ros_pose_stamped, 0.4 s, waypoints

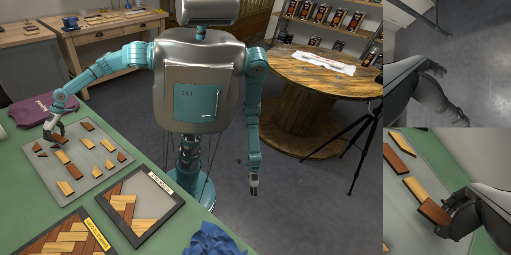R 88 -696 870, 0 0 -100, 87 -50 0, 32, tips 15 22 124, 23 68 125, 6 69 125. L 152 391 575, -34 24 -91, -94 -1 35, 96, tips 15 12 123, 21 -106 124, 4 -106 125. Base. Camera 890 -73 1680, -75 6 -66, 2 100 7
right_pose: {position: {x: 0.0882, y: -0.6962, z: 0.8699}, orientation: {x: -0.866, y: -0.500, z: 0.001, w: 0.002}}
right_gripper: {position: 0.0320}
right_thumb: {thumb_x: 0.0155, thumb_y: 0.0216, thumb_z: 0.1241}
right_index: {index_x: 0.0235, index_y: 0.0685, index_z: 0.1252}
right_middle: {middle_x: 0.0061, middle_y: 0.0688, middle_z: 0.1253}
left_pose: {position: {x: 0.1519, y: 0.3909, z: 0.5755}, orientation: {x: 0.678, y: -0.704, z: -0.207, w: 0.039}}
left_gripper: {position: 0.0960}
left_thumb: {thumb_x: 0.0152, thumb_y: 0.0120, thumb_z: 0.1231}
left_index: {index_x: 0.0212, index_y: -0.1057, index_z: 0.1242}
left_middle: {middle_x: 0.0041, middle_y: -0.1062, middle_z: 0.1253}
base: {forward: 0.0000, left: 0.0000, turn_left: 0.000}

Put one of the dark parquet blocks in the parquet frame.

right_pose: {position: {x: 0.0881, y: -0.6961, z: 0.8701}, orientation: {x: -0.866, y: -0.500, z: 0.001, w: 0.002}}
right_gripper: {position: 0.0170}
right_thumb: {thumb_x: 0.0162, thumb_y: 0.0275, thumb_z: 0.1233}
right_index: {index_x: 0.0235, index_y: 0.0649, index_z: 0.1245}
right_middle: {middle_x: 0.0059, middle_y: 0.0665, middle_z: 0.1246}
left_pose: {position: {x: 0.1519, y: 0.3910, z: 0.5755}, orientation: {x: 0.678, y: -0.704, z: -0.208, w: 0.039}}
base: {forward: -0.0456, left: -0.0425, turn_left: 0.237}
